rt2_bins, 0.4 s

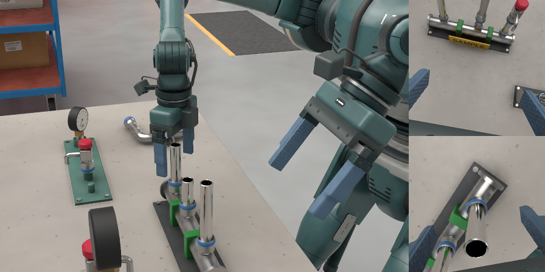R 460 -142 131, -1 2 -100, -84 -54 0, 100. L 531 300 316, 57 -15 -80, -26 -97 0, 110. Base. Camera 954 764 669, -48 -77 -43, -85 52 1

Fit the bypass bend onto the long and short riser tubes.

0 127 125 152 127 128 127 23 128 128 128 128 128 128 0 128 128 128
